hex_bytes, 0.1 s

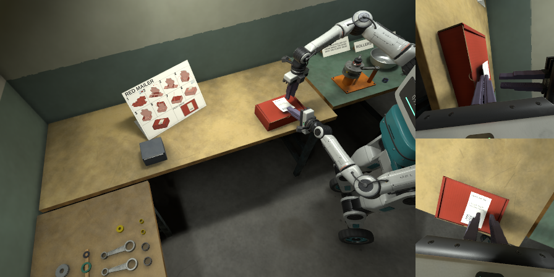R 388 956 986, 0 100 2, 84 0 54, 27. L 382 1002 923, -35 31 88, -11 -95 29, 0. Base. Camera 1895, -6 80 60, 100 7 0

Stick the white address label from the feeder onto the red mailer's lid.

8857A586B7F97E98BCD34800800800800800800FFF800800800
